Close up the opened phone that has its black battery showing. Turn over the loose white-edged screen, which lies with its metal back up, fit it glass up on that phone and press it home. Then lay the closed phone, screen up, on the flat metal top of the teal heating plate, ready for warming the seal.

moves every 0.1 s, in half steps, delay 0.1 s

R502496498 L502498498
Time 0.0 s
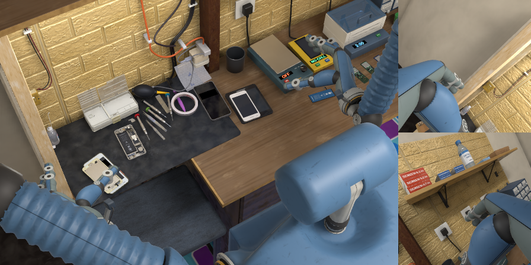C554 R576844564424539553546475585154t526483696i537667699m507668700r478668694e639732516 L410837459507531595600494495154t526517696i537333699m507332700r478331694e404724375

hold
Li502500500m501500500r500517502
L500496498i503500500m502500500r500566490
R500498498 Li504500500m503500500r502592454
Li503499500m503500500r504575417
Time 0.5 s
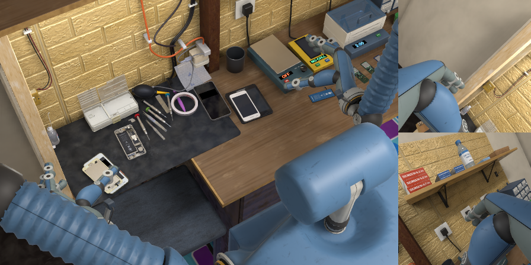C554 R576844564424539552546475585154t526483696i537667699m507668700r478668694e639732516 L410837459507531595600494495154t526517696i540333699m509332700r478383689e404724376

Lr504532430
hold
Lr500500490
Lt500499500i500504501m500501500
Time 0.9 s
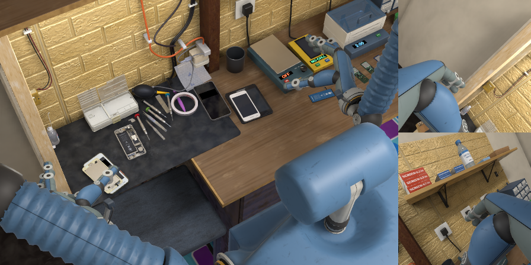C554 R576844565424539553546475585154t526483696i537667699m507668700r478668694e638732516 L410837459507531595600494495154t526518696i542332698m511332700r482435608e404723375

L502500498500500502500t500491502i500512501m500509500r500500499
L504502499499502506500t500485502i500514501m500512500
L508508501494504511500t500487501i500511500m500512500
L513512504491506520500i500504500m500510500
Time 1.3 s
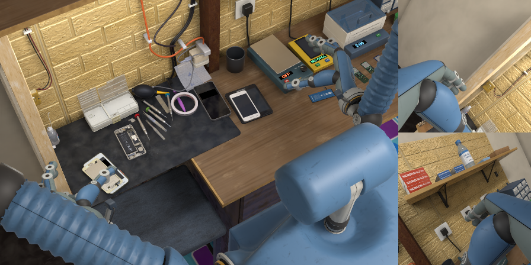C554 R576844564424539553546475585154t526483696i537667699m507668700r478668694e638732516 L410838459507532595600496494137t526507698i542347700m511343700r482436607e404724376

L517520506488508526500t500497500i500503500m500505500
L522526509484510531500m500503500
L524528511483510535500t500507499i500501500
R502496498 L526528510483510535500t500496501i500505500m500506500r500500498
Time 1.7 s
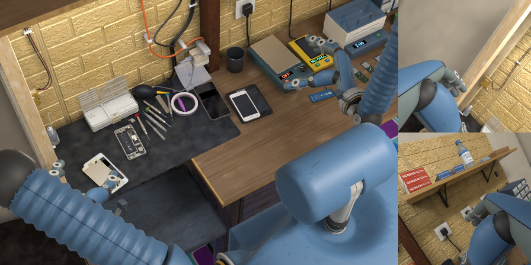C554 R576844565424539553546475585154t526483696i537667699m507668700r478668694e638732516 L413843461506541591599512488126t527502698i542351700m511350699r482436607e407726385

L525530508483510535500t500497500i500501500m500501500r500499500
L524530509483510535500t500499499i500499500r500500501
L524530509483510535500t500500499r500500501
L524530509483510535500t500498500i500501500m500501500r500500499
